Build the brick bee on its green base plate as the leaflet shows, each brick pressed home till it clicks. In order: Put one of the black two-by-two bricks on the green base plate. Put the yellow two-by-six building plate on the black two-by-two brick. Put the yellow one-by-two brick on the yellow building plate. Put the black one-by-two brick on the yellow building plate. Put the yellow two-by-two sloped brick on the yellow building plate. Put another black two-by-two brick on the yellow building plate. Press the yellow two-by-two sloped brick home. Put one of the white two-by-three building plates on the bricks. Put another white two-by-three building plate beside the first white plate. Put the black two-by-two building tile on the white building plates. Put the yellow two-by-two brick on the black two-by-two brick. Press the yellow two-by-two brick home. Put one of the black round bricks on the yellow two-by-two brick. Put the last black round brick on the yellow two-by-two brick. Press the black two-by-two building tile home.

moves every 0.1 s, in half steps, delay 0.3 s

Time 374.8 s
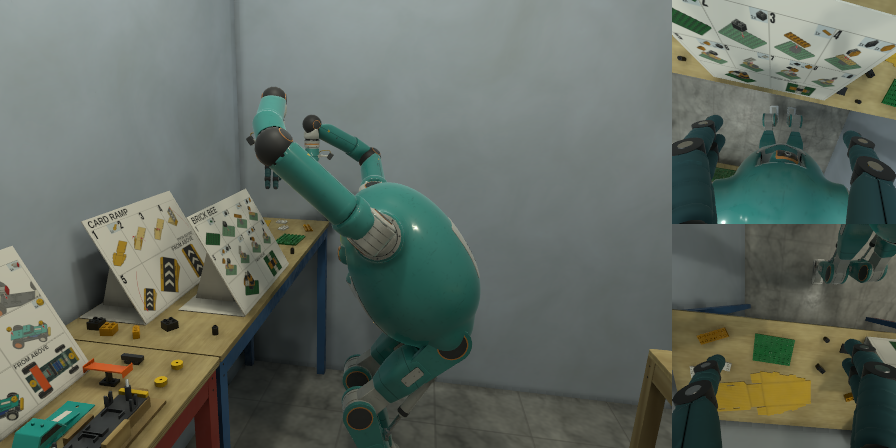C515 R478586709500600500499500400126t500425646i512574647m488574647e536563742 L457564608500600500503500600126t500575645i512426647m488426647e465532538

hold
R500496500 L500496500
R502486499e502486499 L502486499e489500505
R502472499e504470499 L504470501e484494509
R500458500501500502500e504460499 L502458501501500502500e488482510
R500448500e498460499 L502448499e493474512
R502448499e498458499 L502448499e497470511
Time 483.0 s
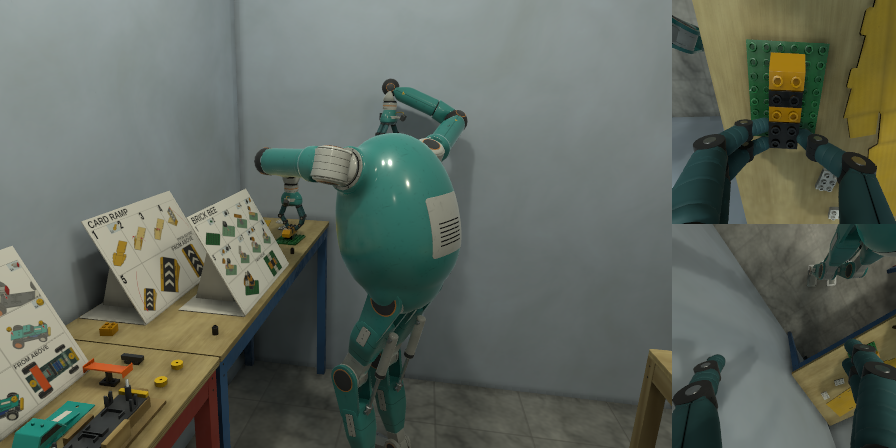C515 R555550759500600499436499423126t500425646i512574647m488574647e622524745 L459632730503600505404501526026t500521645i512478646m488478646e444556655

L500500500t500499500i500501500m500501500
Lt500501500i500499500m500498500
Lt500503500i500497500m500497500
Lt500503500i500497500m500497500
Li500497500
Lt500502500
Lt500502500m500499500
Lt500502500m500499500
hold
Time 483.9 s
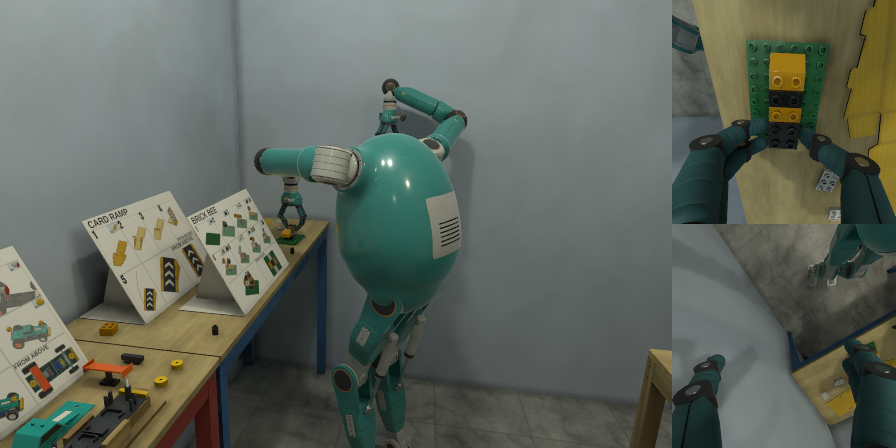C515 R555550759500600499436499423126t500425646i512574647m488574647e622524745 L459632730503600505404501526035t500526645i512474646m488474647e444556655

L500496500t500501500m500499500
L500490500
L500478500
L501472498500506500500t500504500i500496500m500496500
L500476493499536502500i500495500
L499488484496568502500t500504500i500496500m500496500
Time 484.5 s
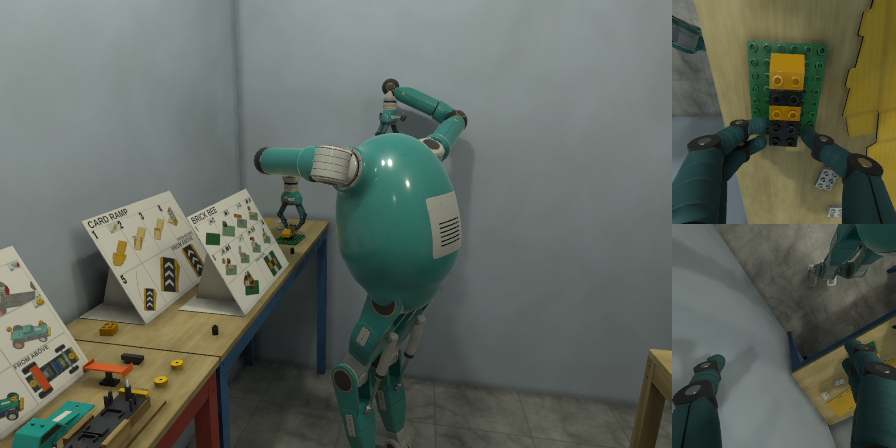C515 R555550759500600499436499423126t500425646i512574647m488574647e622524745 L459630730503600505404501526037t500528645i512474646m488473647e444555655

L498496482498584503500
L498500482499588504500
L498500482499588504500
L498500482499588504500
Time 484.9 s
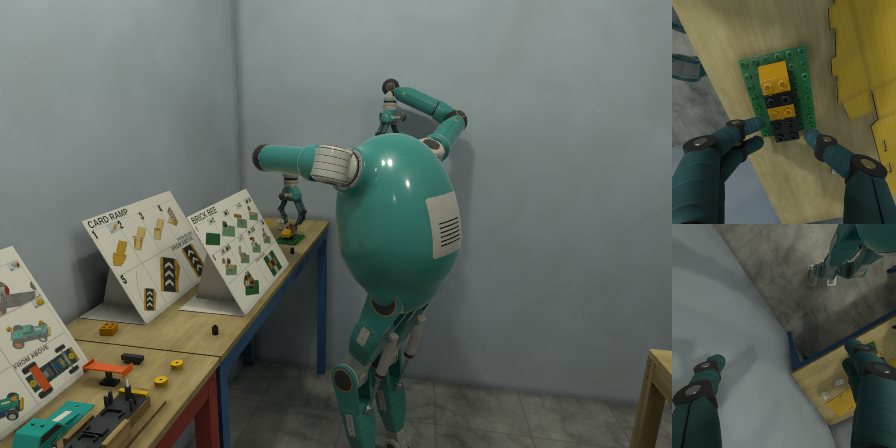C515 R555550759500600499436499423126t500425646i512574647m488574647e622524745 L459626728503600504418500557045t500532645i512469646m488470647e443553654

L499500480499588504500
L500502483502584504500
L499510487502560501500
L500516493502534501500
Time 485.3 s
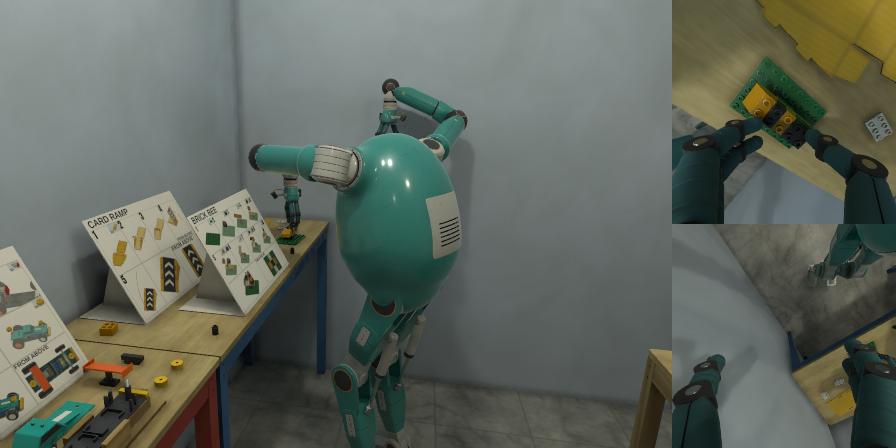C515 R555550759500600499436499423126t500425646i512574647m488574647e622524745 L459626724501600503469498595046t500532645i512469646m488469647e440552652

L499516497500514500500
L500512500500504500500
L500512500
L500514500
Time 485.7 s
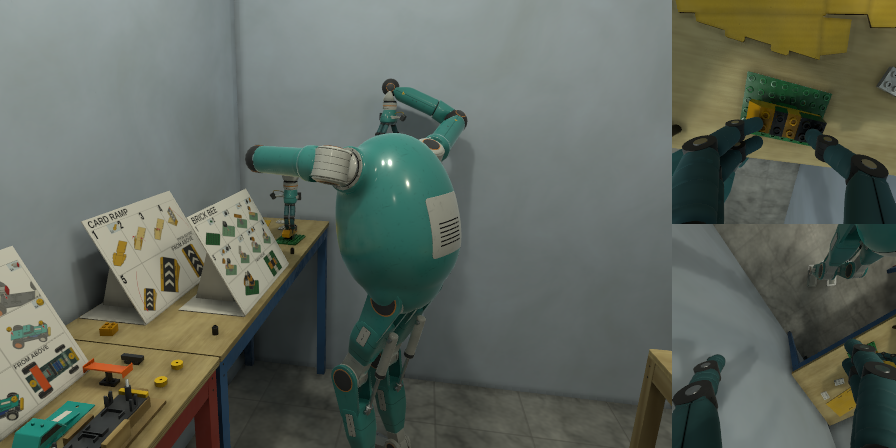C515 R555550759500600499436499423126t500425646i512574647m488574647e622524745 L459628722501600504507496600046t500532645i512469646m488469647e438553649

L500518500
L500522500503500499500
L499526497i500500502
L499528497t500502501
Li500500503
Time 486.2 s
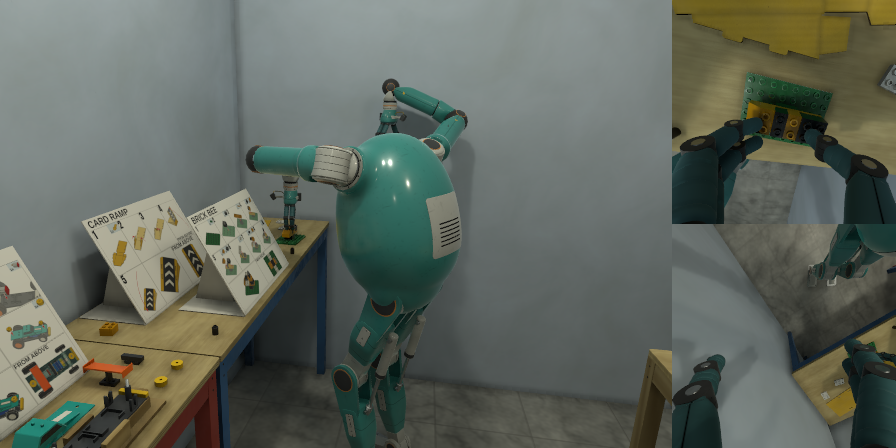C515 R556550758500600499436499423126t500425646i512574647m488574647e622524745 L459629722501600504508496600045t500531645i512468645m488469647e438554649

L500528500
L500528500498500499500i500500504
L500528500496500499500
L500528500493500500500
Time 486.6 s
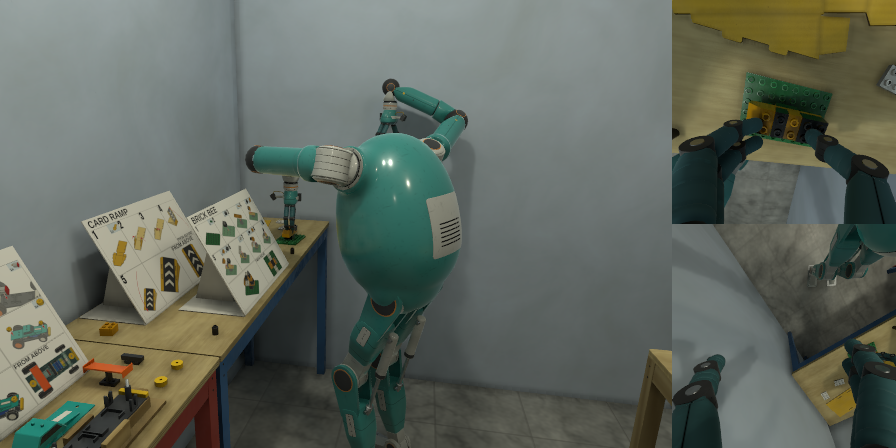C515 R556550758500600499436499423126t500425646i512574647m488574647e622524745 L459629722500600505508495600046t500532645i512469645m488469647e438554649

L500528500493500500500t500501501
hold
Li500500503
L499528497501500498500
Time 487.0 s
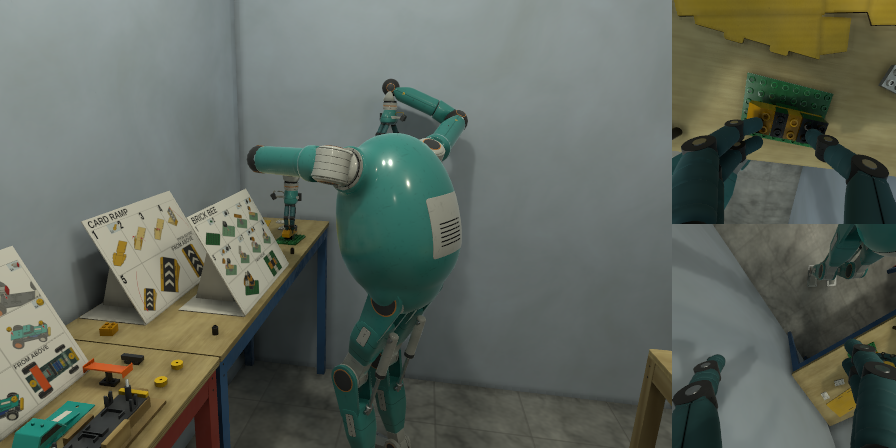C515 R556550758500600499436499423126t500425646i512574647m488574647e622524745 L459629722500600502508498600046t500532645i512469646m488469647e439554650

L499528497504500498500t500502501
L499524497t500502501
L498520499502500497500i500499502
L500514500
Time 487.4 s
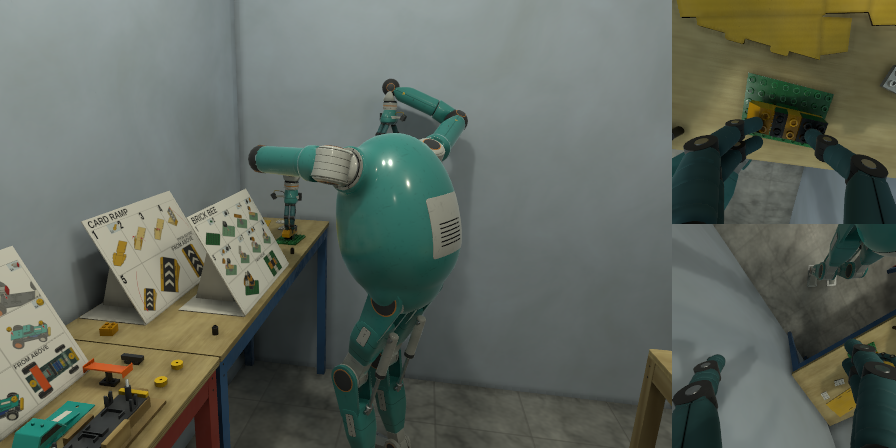C515 R556550758500600499436499423126t500425646i512574647m488574647e622524745 L459628722499600501507499600046t500532645i512469647m488469647e440554651

L500510500
L500506500
L500500500i500498501
L500492500500500500500i500497501
